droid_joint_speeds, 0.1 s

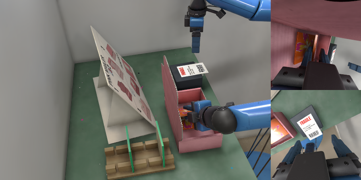R joints -2 -2 115 0 -114 2, 412 -206 191, 0 0 -100, 0 -100 0, 94. L joints 0 -14 86 61 -51 -7, 426 66 67, 48 -68 -56, 17 -55 82, 26. Torso joints 820. Base. Camera 404 831 815, 20 -74 -64, -98 -18 -10

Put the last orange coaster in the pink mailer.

[0.00, 0.00, 0.00, 0.00, 0.00, 0.00, 0.00, 0.35, -0.09, 0.26, -0.17, -0.40, 0.00, 0.30, 0.000, 0.000, 0.000, 0.00]
